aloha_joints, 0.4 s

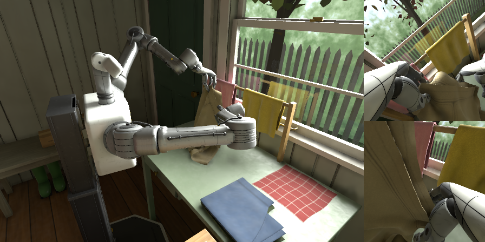R joints 87 45 -90 101 73 -32 64, 685 33 953, -20 37 -91, 88 48 0, 69, tips 12 8 134, 25 93 135, 7 95 135, -12 94 131. L joints 132 66 -118 124 75 -54 90, 637 157 1164, 9 0 -100, -100 0 -9, 2, tips 18 -46 132, 30 -62 136, 8 -66 136, -12 -56 132. Torso joints 675. Base. Camera 13 -903 1598, 34 82 -46, 92 -40 -2
[2.307, 1.150, -2.062, 2.163, 1.306, -0.951, 1.564, 0.02, 0.018, -0.046, 0.132, 0.030, -0.062, 0.136, 0.008, -0.066, 0.136, -0.012, -0.056, 0.132, 1.516, 0.791, -1.564, 1.761, 1.276, -0.553, 1.122, 0.67, 0.012, 0.008, 0.134, 0.025, 0.093, 0.135, 0.007, 0.095, 0.135, -0.012, 0.094, 0.131, 0.675, 0.000, 0.000, 0.000]

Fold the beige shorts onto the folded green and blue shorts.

[2.308, 1.151, -2.061, 2.164, 1.307, -0.950, 1.562, 0.00, 0.022, -0.080, 0.113, 0.021, -0.040, 0.125, 0.006, -0.049, 0.129, -0.012, -0.055, 0.132, 1.515, 0.791, -1.564, 1.761, 1.275, -0.553, 1.123, 0.58, 0.012, 0.013, 0.134, 0.025, 0.088, 0.135, 0.007, 0.090, 0.135, -0.012, 0.090, 0.131, 0.675, 0.000, 0.000, 0.000]
